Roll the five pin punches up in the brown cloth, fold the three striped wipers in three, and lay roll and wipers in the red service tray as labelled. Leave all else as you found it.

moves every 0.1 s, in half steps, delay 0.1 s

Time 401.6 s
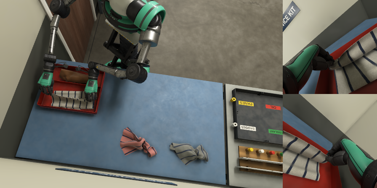C569 R375799359494587451490450414000t517540625i519552626m504548625r487547622l472549609e387746484 L436804352494586450510550586000t515456625i523450625m504449628r488453621l473451609e510735366

R502520526 L503510527
R502520526 L503510529
R502518524 L501510528
R501518522 L500508523e490504505
R501512515 L501506515e493500502
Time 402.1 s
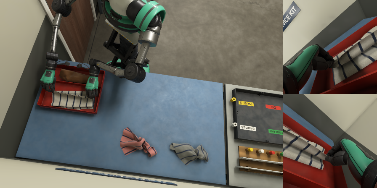C569 R375804366494587451490450414000t517540625i519552626m504548625r487547622l472549609e387750490 L436807359494586450510550586000t515456625i523450625m504449628r488453621l473451609e507738368

R502506507 L501502509
L501500504
hold
L500500500
hold
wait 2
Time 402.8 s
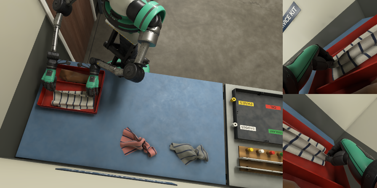C569 R375806368494587451490450414000t517540625i519552626m504548625r487547622l472549609e387751492 L436808361494586450510550586000t515456625i523450625m504449628r488453621l473451609e506739369

hold
R501500504 L501500503
R500502506 L502502507
R500508511 L502504513500502500500
R501510515 L501506515
R502512520501500498500 L502508518
R502510518 L502508518
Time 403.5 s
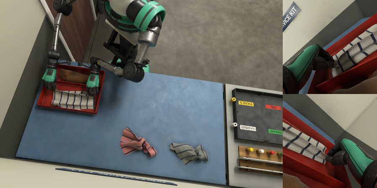C569 R376807370494587451490450414000t517540625i519552626m504548625r487547622l472549609e388752494 L436809363494587450511550586000t515456625i523450625m504449628r488453621l473451609e506739369

R504510514 L501506515
R501506509 L501504509
L501502504
hold
hold
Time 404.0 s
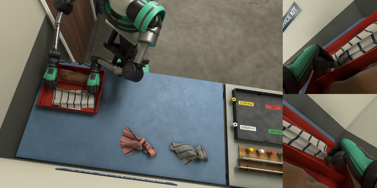C569 R376809373494587451490451414000t517540625i519552626m504548625r487547622l472549609e388753497 L436810366494586450511550586000t515456625i523450625m504449628r488453621l473451609e505741371

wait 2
R500498500 L500498500i497510496
R500496500t500517493i501488495m500497498r500502500l500501500 L499496502502500501500t502485494i497508497m500507496r500499500l500498500
R501494503498500499500t499504498i502499499m500506500r500507500l500507500 L501494503t501499498i499499499m500498498r500493500l498492501
R501494504t498501499i501500499m500505500l501505500 L501492504500498500500t501502500i499499500m500499498r500495500l499495500
R500494506t497494499i500509500m500510500r500507500l500511500 L502490505t501509500i500492500m501493498r500493500l500490500
R499492508t497497500i500503499m500505500l500504500 L502490507t501506501i499497500m501498499r500497500l501498499
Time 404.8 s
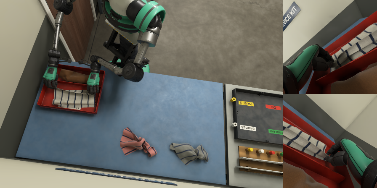C569 R376808373495587450490450414000t517540624i521554626m504553625r487552622l472554609e388753497 L437809367494587451510550586000t514456624i522448625m503447626r488448621l472446610e505741370

R499490510t499492500i500507499m500508500r500508500l500506500 L503490510t501510500i499492499m501493499r500493500l500494500
R498488512t500496500i500502499m500503500r500505500 L504488512t500503500i500498500m500498500r500496500l500498500
R499486510t500492500i500507500m500507500r500509500l500507500 L503488510t500507500i500493500m500493500r500492500l500493500
R499488508t500491500i500509500m500508500r500509500l500511500 L502488507t500510500i500490500m500490500r500489500l501491500
R501488504r500508500l500508500 L502488507m500490500l500492500
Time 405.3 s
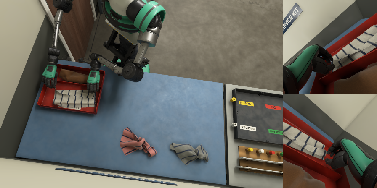C569 R375806376495587450490450414015t515532624i521562625m504562625r487562622l472563609e387752500 L437807369494587450510550586012t515467624i521440625m504440625r488440621l472438609e505741370

R500488506i500504500l500505500 L502486505r500494500l500493500e497488497
R501486504 L501486504
R501486504 L501486504
R501486504 L500488506
R501486504 L501486504
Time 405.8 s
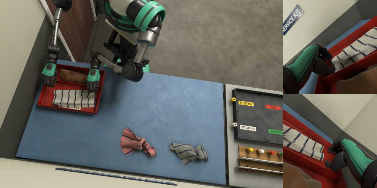C569 R375802377495586450490450414030t514524624i521569625m504569625r487569622l472572609e386750502 L437803371494587450510550586030t515476624i521431625m504430625r487430621l472428609e504739370

R501486503 L501486504
R501484503 L501484503
R501484503 L501484503
R501484503 L499484502
R499484502 L500484500
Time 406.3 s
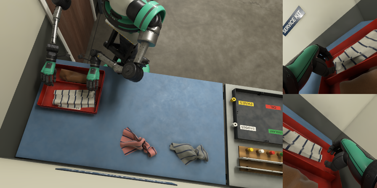C569 R376798378495587450490450414030t514524624i521569625m504569625r487570622l472572609e385749504 L438799372494587451510550586031t515476624i521431625m504430625r487430621l472428609e505737369

R499484502 L500486500
R500490500 L500490500
hold
hold
hold
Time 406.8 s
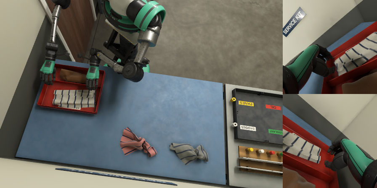C569 R375796378495587450490450414030t514524624i521569625m504569625r487570622l472572609e384748505 L437797372494587451510550586031t515476624i521431625m504430625r487430621l472428609e505736368

R501498496504500501500m500501500
R499498491508500501500t501499500i500501500r500501500l500501500 L502500501
R497498484515500499500
R497498478522500497500t500499500m500501500r500502500l500501500
R497498473527500497500r500501500
R497498473527500497500t500499500i500501500m500502500r500501500l500502500
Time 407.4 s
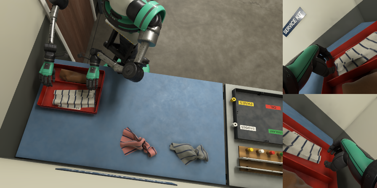C569 R375796375495591459490459409031t515523624i521570625m504570625r487571622l472572609e382743499 L438797372494587450510550586031t515476624i521431625m504430625r487430621l472428609e505736368

R495500477527502497500 L500500500
R497500478529500497500t500498500i500502500r500501500
R497502478529500497500
R497502478529500497500m500501500r500501500l500501500e508474439
R498504482529500497500r500501500
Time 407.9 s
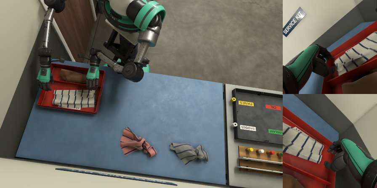C569 R374797369498599485488485402035t515522624i521572625m504572625r487572622l472574609e382734481 L438797372494587450510550586031t515476624i521431625m504430625r487430621l472428609e505737368

R498504482527500497500t500499500i500501500m500501500r500502500l500501500
R499504485527500497500r500501500
R499506485527500497500t500498500i500502500m500501500r500501500l500502500
R498508487529500497500
R500510489527500497500m500501500r500501500
